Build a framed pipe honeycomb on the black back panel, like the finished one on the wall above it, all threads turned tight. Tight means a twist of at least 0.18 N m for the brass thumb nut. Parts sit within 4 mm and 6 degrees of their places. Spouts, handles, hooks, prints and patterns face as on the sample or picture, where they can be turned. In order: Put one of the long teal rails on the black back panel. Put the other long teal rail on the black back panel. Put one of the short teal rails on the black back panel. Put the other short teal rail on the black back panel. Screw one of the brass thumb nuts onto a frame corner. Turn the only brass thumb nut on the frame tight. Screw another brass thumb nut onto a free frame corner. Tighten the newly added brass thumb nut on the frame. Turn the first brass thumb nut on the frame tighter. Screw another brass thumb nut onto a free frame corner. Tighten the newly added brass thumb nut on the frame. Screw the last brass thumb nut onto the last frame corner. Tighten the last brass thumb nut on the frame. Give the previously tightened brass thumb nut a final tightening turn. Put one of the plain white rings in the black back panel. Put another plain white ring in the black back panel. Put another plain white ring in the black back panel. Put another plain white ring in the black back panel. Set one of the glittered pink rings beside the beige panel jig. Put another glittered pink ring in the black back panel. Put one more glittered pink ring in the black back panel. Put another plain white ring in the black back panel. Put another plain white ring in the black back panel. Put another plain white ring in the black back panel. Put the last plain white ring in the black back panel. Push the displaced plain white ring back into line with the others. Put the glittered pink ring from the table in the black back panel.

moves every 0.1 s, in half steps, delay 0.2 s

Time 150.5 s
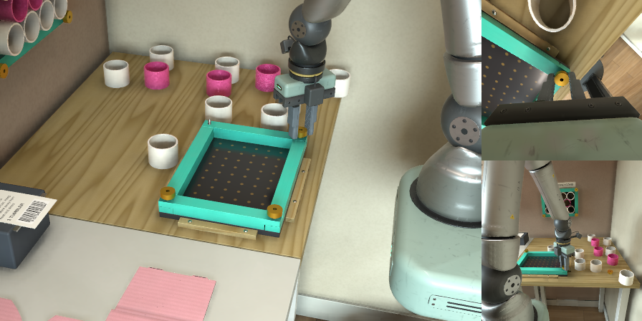C534 R537676543500600500596500526025e577544509

R501500501500614500500
R501500501500614500500
R503500500500614500500
R501500499500614500500
R501500499500614500500e485502481
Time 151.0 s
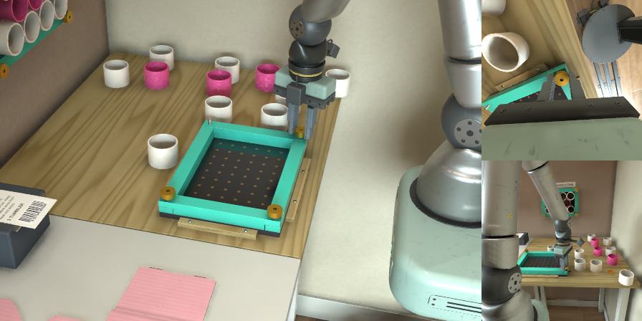C534 R537676543500600500561500421025e575544506

R500500500500614500500
R501500499501614499500
R501500499500614500500
R501500499500612500500
R501500499500612500500
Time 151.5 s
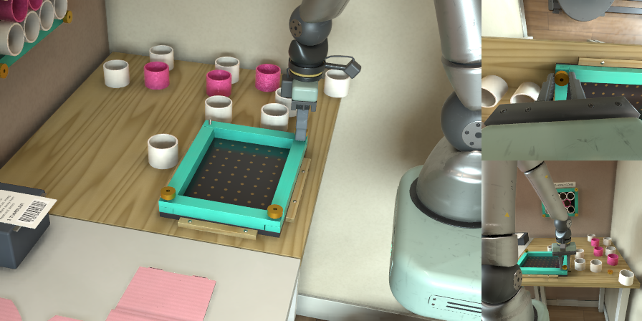C534 R537676543499600500459500409025e572545502

R501500499500614500500
R501500499499614499500
R500500497499614499500
R500500497499612499500e474508472
R500500497499614499500
